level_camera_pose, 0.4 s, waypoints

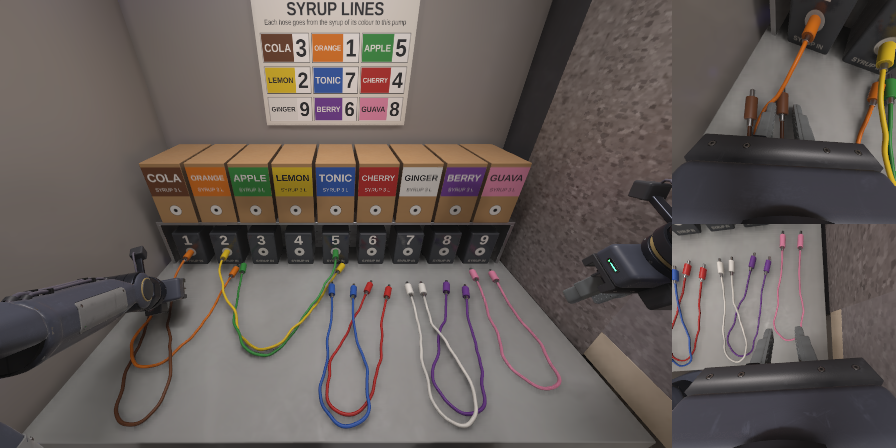R 387 296 279, 0 91 42, 100 0 0, 30. L -425 494 472, -22 70 68, 95 0 31, 24. Base. Head 0 31. Camera 514, 0 52 86, 100 0 0
R597574320500591542600500500030 L394624368478570568595500531024 B500500500 E500500

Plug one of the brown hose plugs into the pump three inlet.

L394624369478570568595500531024 E500501
